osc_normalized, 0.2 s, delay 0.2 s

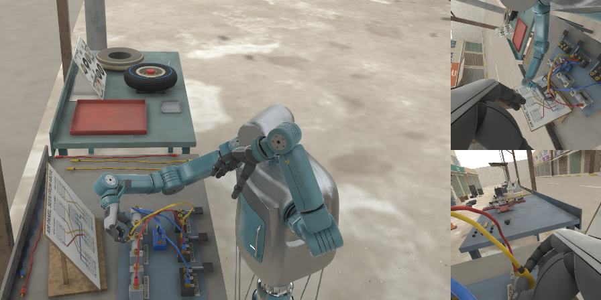R 570 -48 1001, -55 55 -63, 71 71 -1, 2, tips 18 34 106, 18 57 108, 6 45 62. L 388 277 1392, 58 5 -81, 0 100 6, 96, tips 15 12 123, 21 -106 124, 4 -106 125. Base. Camera 895 1330 2153, -37 -79 -49, -92 39 7

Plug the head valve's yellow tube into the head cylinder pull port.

[-0.031, 0.046, -0.151, 0.063, 0.071, 0.046, 1.00, 0.000, 0.000, 0.000, 0.000, 0.000, 0.000, 0.000, 0.000, 0.000, 0.000, 0.000, 0.000, 0.000, 0.000, 0.000, -1.00, 0.000, 0.000, 0.000, 0.000, 0.000, 0.000, 0.000, 0.000, 0.000, 0.000, 0.000, 0.000]
